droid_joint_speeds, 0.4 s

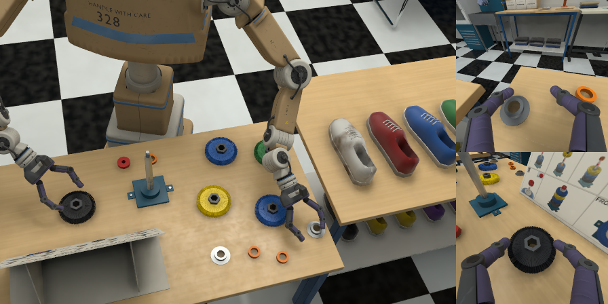R joints 55 35 -89 68 -20 18 139, 483 -122 60, 30 75 -59, 93 -36 0, 74, tips 0 -46 146, 0 45 147. L joints 18 49 -55 66 28 -38 169, 480 605 43, 69 56 -45, 63 -78 -1, 62, tips 0 39 146, 0 -39 146. Torso joints 567. Base. Camera 1205 317 1381, -59 1 -81, -11 99 9

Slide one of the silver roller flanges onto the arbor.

[0.00, 0.00, 0.00, 0.00, 0.00, 0.00, 0.00, 0.41, 0.000, 0.000, 0.000, 0.000, 0.000, 0.000, -0.05, -0.07, 0.00, 0.08, 0.27, -0.18, -0.16, 0.51, 0.000, 0.000, 0.000, 0.000, 0.000, 0.000, 0.000, 0.000, 0.000, 0.000]
